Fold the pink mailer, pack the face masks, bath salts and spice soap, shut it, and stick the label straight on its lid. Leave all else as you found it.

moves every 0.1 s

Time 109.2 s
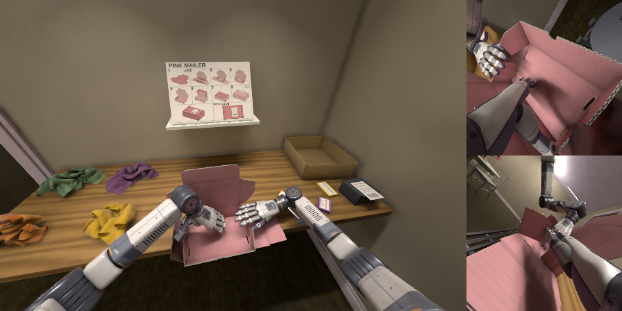C533 R519658352441580496427444460030t555604575i527643597m504653602r482644598l461623586e586621293 L466654343463590523407462498096t515537606i518372607m504369608r487369604l469375583e408615277

R499473493498502500500 L499509503499501501500i504498500
R496481484496504500500e520501483 L499509505t500499501i505498500
R493494476493508499500 L499509506499501501500i505498500
R492503471491510499500 L499510507i505498500
R491506470490511499500 L499510507
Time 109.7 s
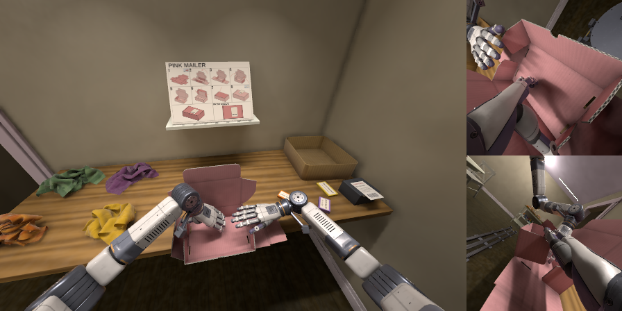C533 R516652341441581495422442475030t555604575i527643597m504653602r482645598l460623586e596622283 L466654346464590523407463499096t516537606i521369607m504369608r487369604l469375583e409615278

R494505478492508500500 L499510505i504499500
R497503490496504500500 Lt499499501i503500500
L498510502
Li502501500
Li501501501
R500502501
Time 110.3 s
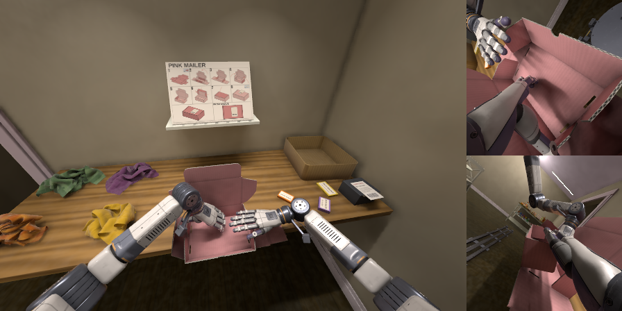C533 R515653337441581494421441482030t555604575i527643597m504653602r482645598l460623586e599624277 L466654346463590523407463499096t516537606i523369606m504369608r487369604l469375583e409614279

R503507497499500500500 Lt498498501i500502502
R505511495498500500500
R504511500497500500500 Li500503502
R500508508 Lt499498502
R498505513498500499500 Lt500498502
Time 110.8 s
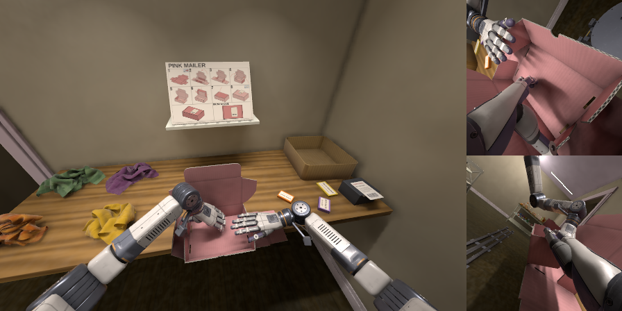C533 R516656336441580492421441484030t555604575i527643597m504653602r482645598l460623586e598624276 L466654347464590523407463499096t514537605i522369606m504369608r487369604l469375583e409614279

R497505513497500499500t499501500
R498505514497500499500 L498509501t500498502i500503503
R498506514497500499500t499500500 Li500504503
R498507514497500499500t500500501
R498507512 Lt501498502i501504503
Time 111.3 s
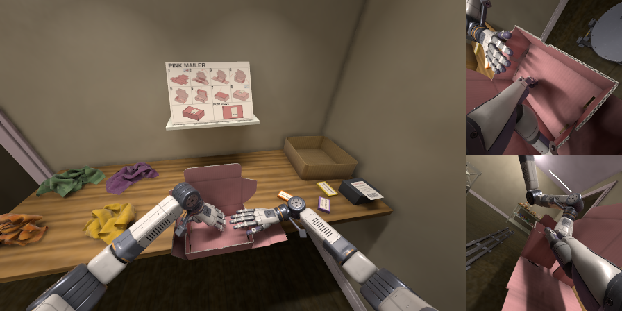C533 R515658342442581487420441487029t555605574i527643597m504653602r482645598l460623586e593624282 L466654346464590523407463499096t514537606i521369606m504369608r487369604l469375583e409614279

R498505508499500500500
Li501504503
hold
hold
R500503500497500499500t500499502 Li501505504
